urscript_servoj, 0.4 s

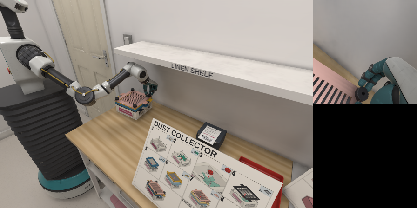R joints 33 49 83 56 -79 -17, 539 -510 115, -2 -1 -100, 98 22 -2, 26, tips 15 27 124, 24 68 125, 6 67 126, -10 40 65, -21 39 59. Torso joints 291. Base. Camera -52 -1222 647, 56 61 -55, 73 -68 -1
servoj([0.5772, 0.8487, 1.4484, 0.9839, -1.3838, -0.2997])
rq_move(187)
set_thumb([0.015, 0.027, 0.124])
set_index([0.024, 0.068, 0.125])
set_middle([0.006, 0.067, 0.126])
set_ring([-0.010, 0.040, 0.065])
set_little([-0.021, 0.039, 0.059])
set_torso([0.291])
set_base([0.000, 0.000, 0.0000])

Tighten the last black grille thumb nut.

servoj([0.7017, 0.8336, 1.2803, 1.1292, -1.4937, -0.6751])
rq_move(209)
set_thumb([0.016, 0.034, 0.123])
set_index([0.024, 0.063, 0.124])
set_middle([0.006, 0.063, 0.124])
set_base([0.000, 0.000, -0.0002])
